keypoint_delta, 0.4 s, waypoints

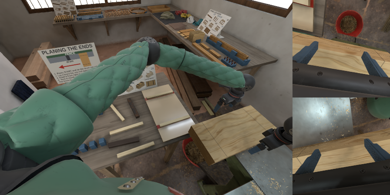R 560 613 202, 0 100 0, -94 0 -33, 110. L 478 614 444, 0 100 0, 95 0 33, 110. Base. Head 16 49. Camera 1578, -1 76 65, 100 1 0

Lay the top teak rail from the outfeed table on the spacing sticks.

R499538500500500500500500500 L501537491499500500499500500 B500500500 E499499
